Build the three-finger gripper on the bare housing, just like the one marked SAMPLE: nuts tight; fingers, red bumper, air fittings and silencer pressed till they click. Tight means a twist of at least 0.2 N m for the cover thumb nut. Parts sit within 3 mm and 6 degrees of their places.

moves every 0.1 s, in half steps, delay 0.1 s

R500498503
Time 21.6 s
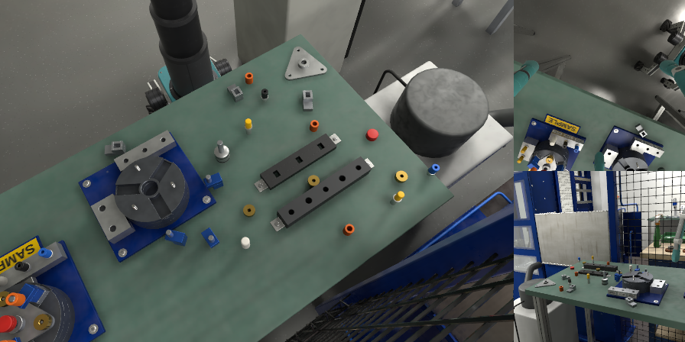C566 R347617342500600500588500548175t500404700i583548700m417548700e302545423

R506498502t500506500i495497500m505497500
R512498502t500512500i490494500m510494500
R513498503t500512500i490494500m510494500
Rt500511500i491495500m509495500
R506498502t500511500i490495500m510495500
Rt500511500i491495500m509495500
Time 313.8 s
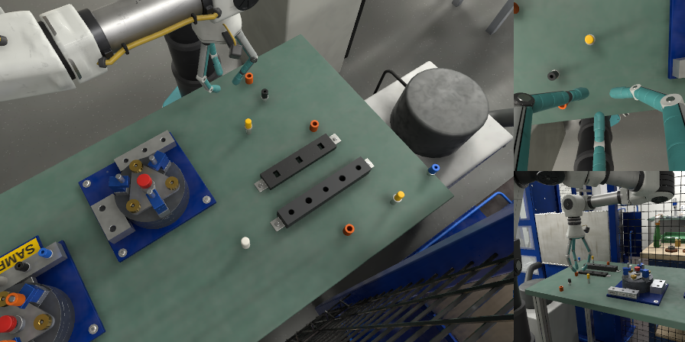C566 R483659375499600502400499507033t500477700i520512699m480511699e416575315

R562552600497494497500
R546562581
R528564553498496499500
R515560529
R505542512
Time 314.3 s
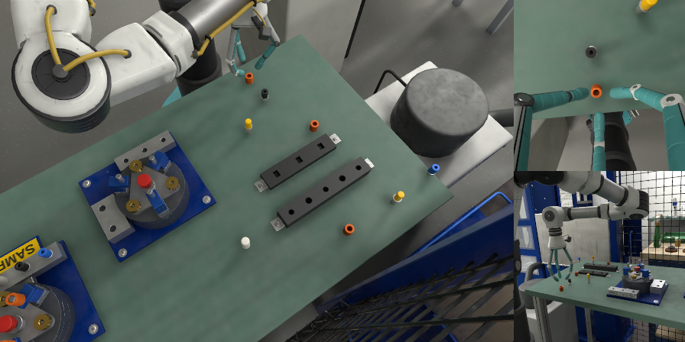C566 R493670392500600500400500504033t500477700i520512699m480511699e441591320

hold
hold
hold
hold
R499512504
R499526504
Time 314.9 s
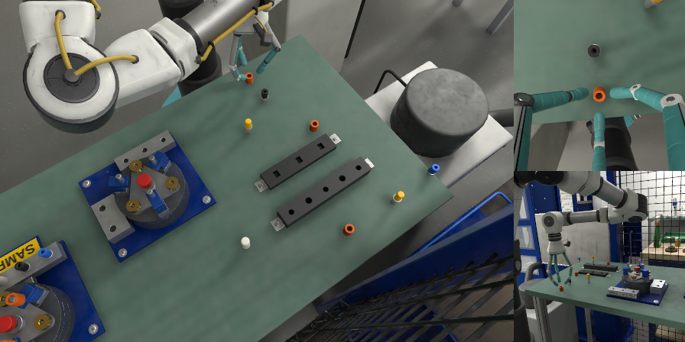C566 R494674393500600500400500504033t500477700i520512699m480511699e442594321

R499536504
R499534502
R499524502
hold
hold
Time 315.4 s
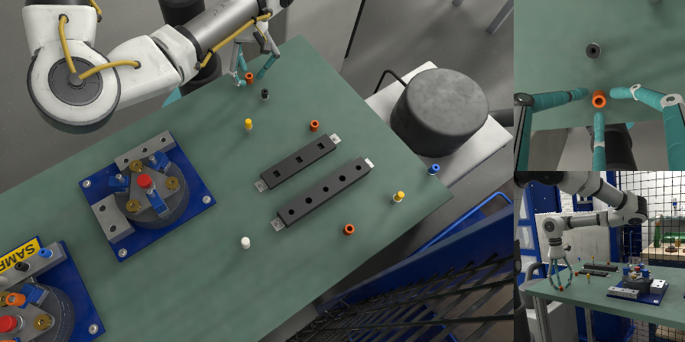C566 R494680393500600500400500504033t500477700i520512699m480511699e441596322

Rt500503500i498499500m502499500
Rt500506500i496497500m506496500
Rm504498500
Rt500506500i496498500m504498500
Rt500504500i496498500m504498500
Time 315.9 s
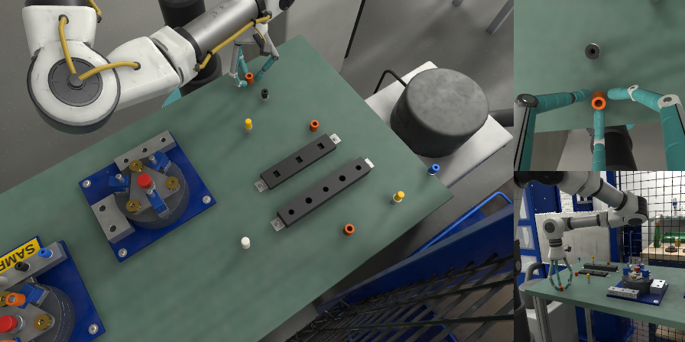C566 R494681393500600500400500504023t500482700i517509699m485509699e441596322

Rt500501500i499500500m499500500
Rt500505498i494497498m505497498
Rt500509497i489494496m510494496
Rt500512496i486492495m514492495
hold
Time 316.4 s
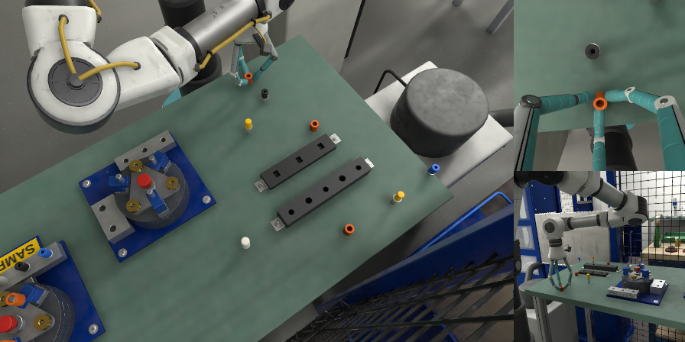C566 R494681393500600500400500504015t500488699i513508699m487507698e441596322

hold
R497478500t500509497e497482492
R494458495
R482438474
R467430453500498500500
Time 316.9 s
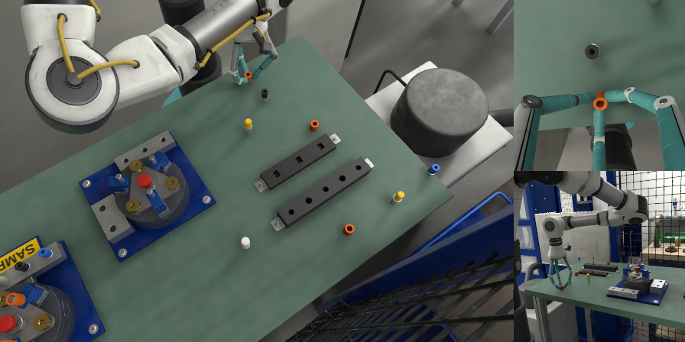C566 R494678392500600500400500504014t500488699i512507699m488507698e441595322

R449428427500496500500
R435430410
R428432399499496502500
R425434397499496502500
R425434397499494502500
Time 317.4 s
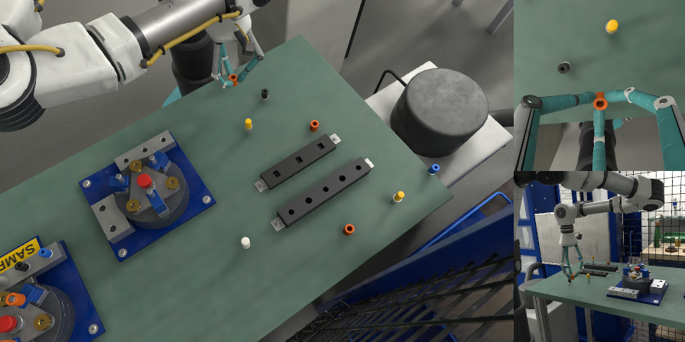C566 R484665378501600500400501502014t500488699i512507699m488507698e423581315

R427434395
R425432394500496500500
R425432394500496500500
R426432392500496500500
R427434395500496500500
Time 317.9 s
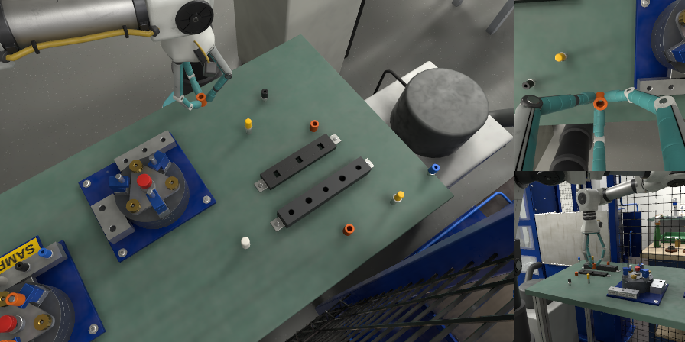C566 R470652356500600500400500499014t500488699i512507699m488507698e391562319

R428436394500496500500e379430573
R427438395500496500500e398442573
R431450402500496500500
R439466414499496502500
R455496438499496502500
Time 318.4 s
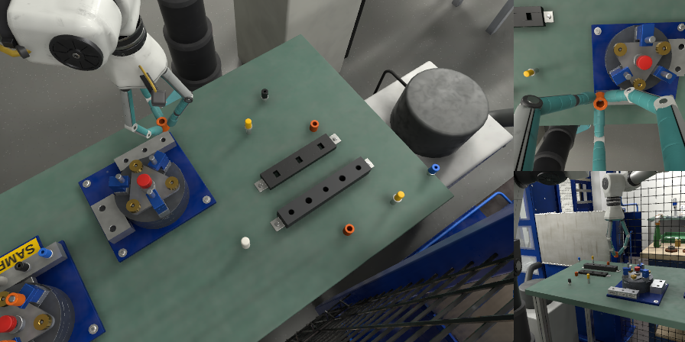C566 R456640334501600501400501496014t500488699i512507699m488507698e369548332

R470518461
R484524481
Ri487493495m514494495
hold
hold
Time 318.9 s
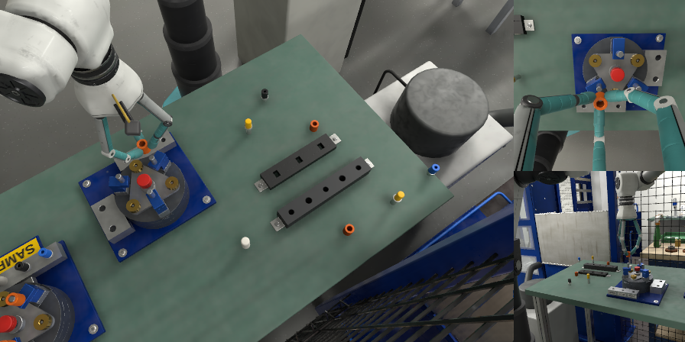C566 R449642325500600500400500494014t500488699i512507699m488507698e365545336

hold
R505510504
R507522504
R506532502
R504532501
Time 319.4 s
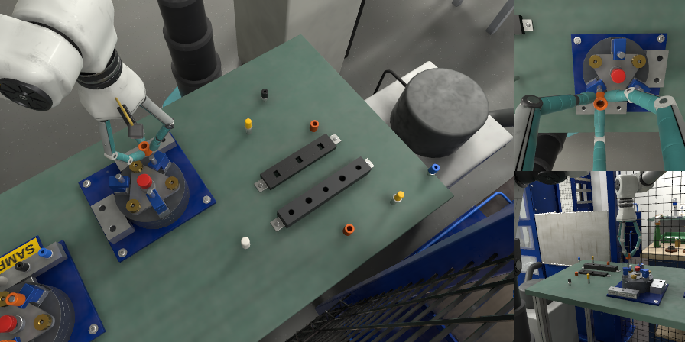C566 R450644325500600500400500494014t500488699i512507699m488507698e365546335

R502526501
R500520503
R500516503
R500514503
R500514503
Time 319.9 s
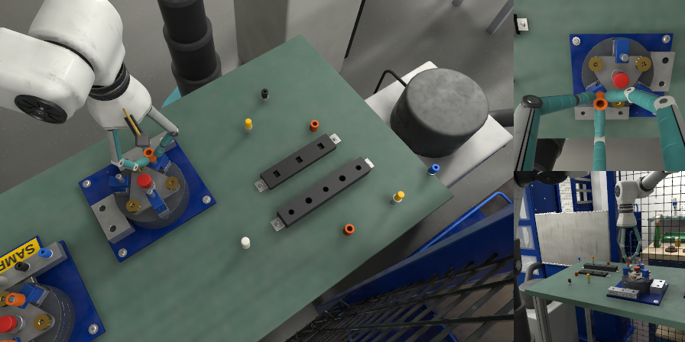C566 R450649325500600500400500494014t500488699i512507699m488507698e367547333

R500516503
R500520503
R499524504i486493495m513492495
R499518504
hold
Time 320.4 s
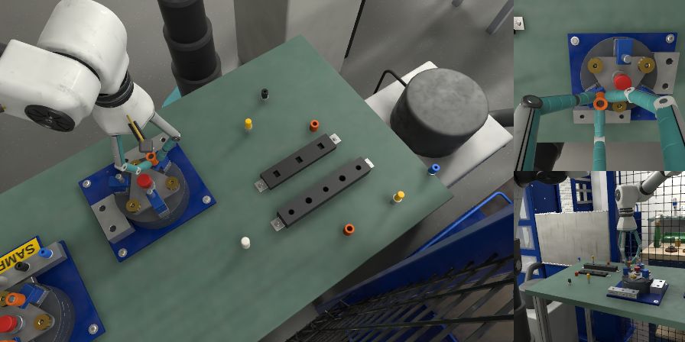C566 R450653325500600500400500494014t500488699i512507699m488507698e368547332

R502502504
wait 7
Rt500504499i493496498m507497498
Rt500499500i500500501m500500501
Ri501500500m499500500
Rt500498500i501501500m499501500
Rt500498500i501501499m498501499
Rt500497500i502501500m498501500
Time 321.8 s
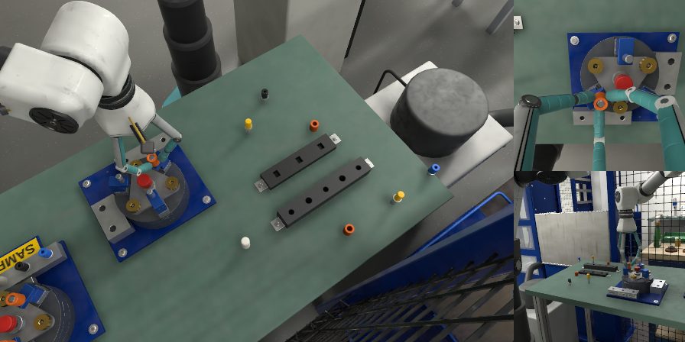C566 R450654325500600500400500494018t500486699i514509699m486508699e369547332

Rt500494500i504502500m496502500
Rt500494500
R500496503
Ri501500500
Rt500499501m499501501
hold
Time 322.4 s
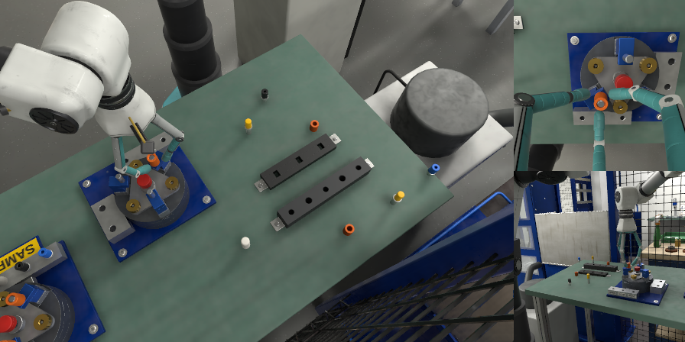C566 R450654325500600500400500494029t500479699i518511699m482510699e369547332

Ri501500500
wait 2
R502476504
R509456508t500499500i501501500m499500500
R535448517
R566456530
R600480543
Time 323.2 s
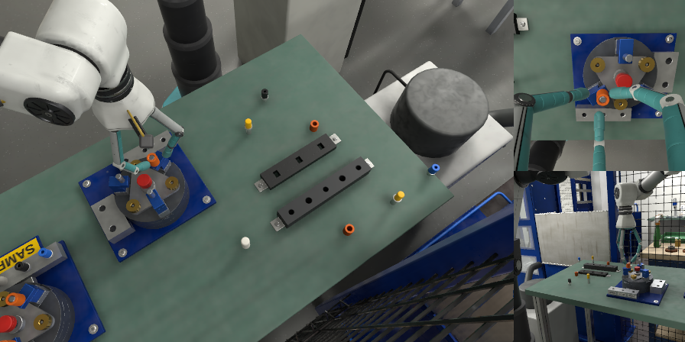C566 R452649326500600500400500494032t500478700i520511699m480511700e368547332

R620504550
R632522555
R635532558
R637536559
R638536560
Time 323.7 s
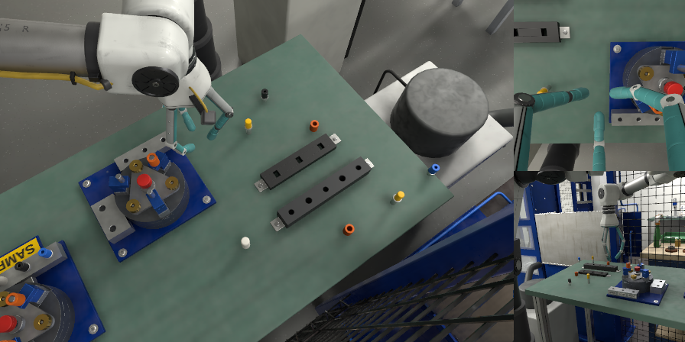C566 R474650335500600500400500494033t500477700i520512699m480511700e389559320

R637538559e648562469
R635536560
R635536560
R635536560
R635538558
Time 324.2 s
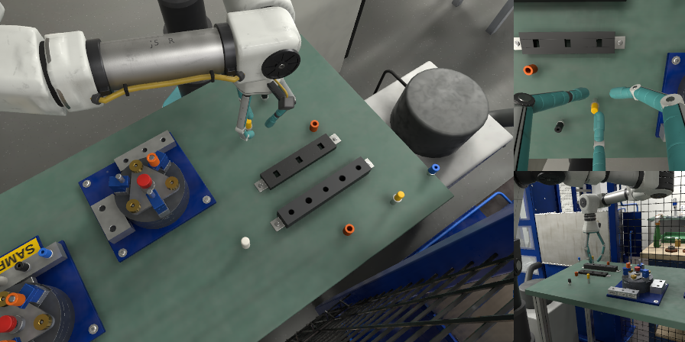C566 R501658347499600500400499494033t500477700i520512699m480511700e421573314

R631540556
R617544550500498497500
R599550545
R569554533
R540554521
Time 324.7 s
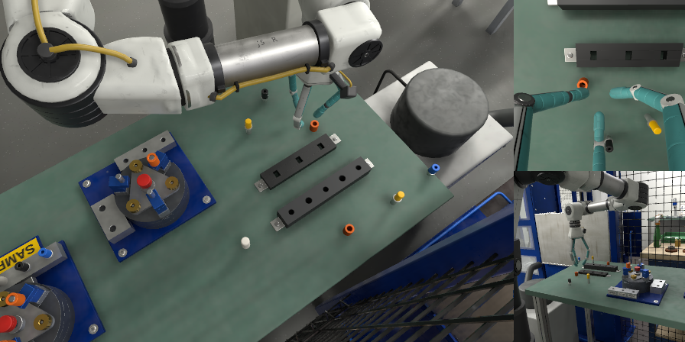C566 R526667357499600501400499494033t500477700i520512699m480511700e448583318

R518538510498500499500
R506520505
hold
hold
hold
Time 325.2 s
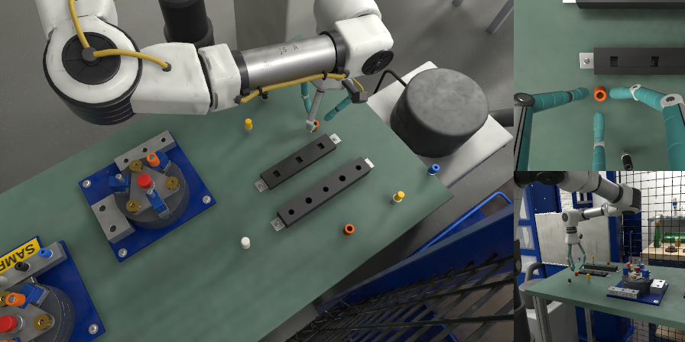C566 R532674359500600500400500493033t500477700i520512699m480511700e453587321

hold
hold
R497498503
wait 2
R497512500
R497526500
R496536499
R497534500
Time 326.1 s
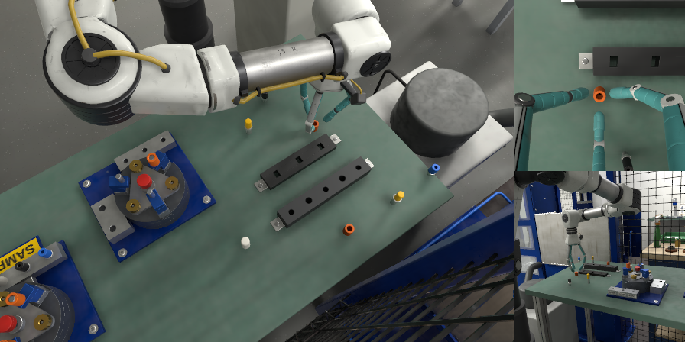C566 R531676359500600500400500493033t500477700i520512699m480511700e453587321

R499524502
hold
hold
Rt500504500i498499500m503498500
Rt500506500i496497500m505497500
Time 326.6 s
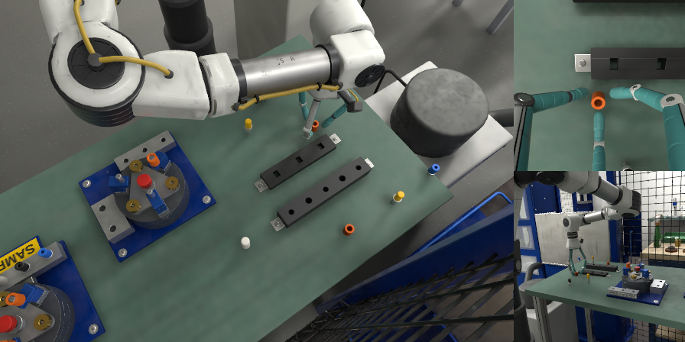C566 R531681359500600500400500493033t500477700i520512699m480511700e453589322

Rt500506500
Rt500506500i496498500m505497500
Ri496498500m504498500
Rt500501500i499500500m501500500
Rt500505498i494497498m506497497
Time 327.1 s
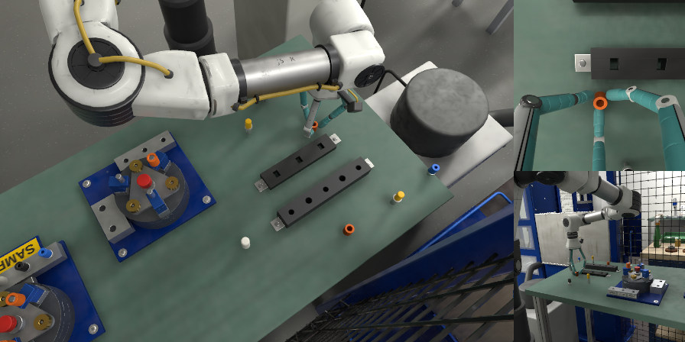C566 R531681359500600500400500493017t500486700i514508699m487507700e452589322

Rt500509496i489494496m511494495
Rt500510496i488493495m513493495
Rt500510497i487492495m513493495
Ri487492495m513492495
hold
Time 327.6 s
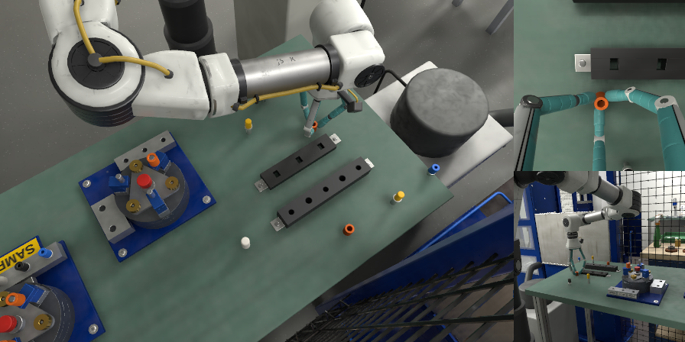C566 R531681359500600500400500493014t500489698i513508699m488507699e452589322

hold
R496478502
R488458498
R468440488
R442434479
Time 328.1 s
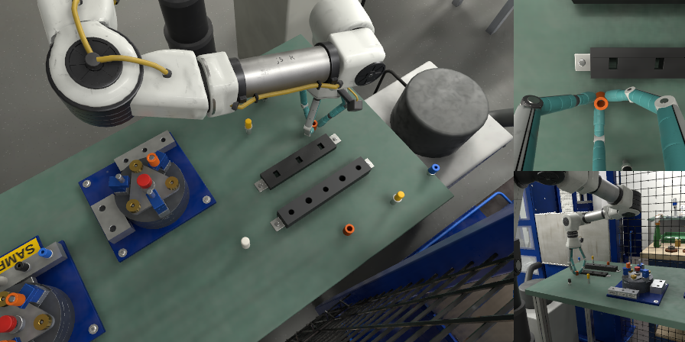C566 R531678359500600500400500494014t500489699i513508699m488507699e452588321

R412436464
R392440457
R380444450
R375446449502502501500
R373446449
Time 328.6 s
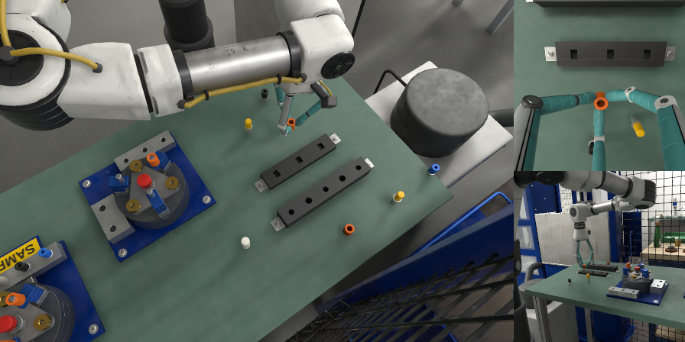C566 R515666351501600500400501493014t500489699i513508699m488506699e434580315

R373446449
R374446450t500509497i486493495m514493495
R374446450
R374446450
R374446450
